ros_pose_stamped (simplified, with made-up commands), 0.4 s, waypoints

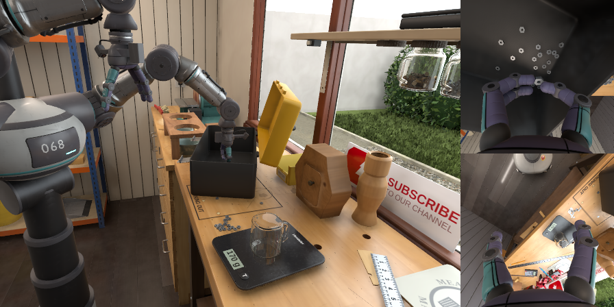R 325 23 357, 0 0 -100, 0 100 0, 83, tips 0 -50 96, 8 49 97, -8 49 97. L 338 393 105, 0 0 -100, 64 -77 0, 6, tips 0 9 83, 8 -8 84, -8 -9 85. Camera 722 -346 462, -42 83 -37, 89 46 3
right_pose: {position: {x: 0.3246, y: 0.0229, z: 0.3572}, orientation: {x: 0.001, y: -1.000, z: 0.000, w: 0.000}}
right_gripper: {position: 0.0832}
right_thumb: {thumb_x: 0.0000, thumb_y: -0.0498, thumb_z: 0.0961}
right_index: {index_x: 0.0076, index_y: 0.0490, index_z: 0.0969}
right_middle: {middle_x: -0.0076, middle_y: 0.0490, middle_z: 0.0969}
left_pose: {position: {x: 0.3375, y: 0.3928, z: 0.1051}, orientation: {x: -0.940, y: -0.343, z: 0.000, w: 0.000}}
left_gripper: {position: 0.0064}
left_thumb: {thumb_x: 0.0000, thumb_y: 0.0091, thumb_z: 0.0833}
left_index: {index_x: 0.0076, index_y: -0.0079, index_z: 0.0841}
left_middle: {middle_x: -0.0076, middle_y: -0.0093, middle_z: 0.0846}

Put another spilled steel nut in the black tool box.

right_pose: {position: {x: 0.3245, y: 0.0228, z: 0.3573}, orientation: {x: 0.001, y: -1.000, z: 0.000, w: 0.000}}
left_pose: {position: {x: 0.3583, y: 0.3539, z: 0.1408}, orientation: {x: -0.984, y: -0.178, z: 0.000, w: 0.000}}
left_gripper: {position: 0.0130}
left_thumb: {thumb_x: 0.0000, thumb_y: 0.0129, thumb_z: 0.0839}
left_index: {index_x: 0.0076, index_y: -0.0116, index_z: 0.0847}
left_middle: {middle_x: -0.0076, middle_y: -0.0120, middle_z: 0.0852}
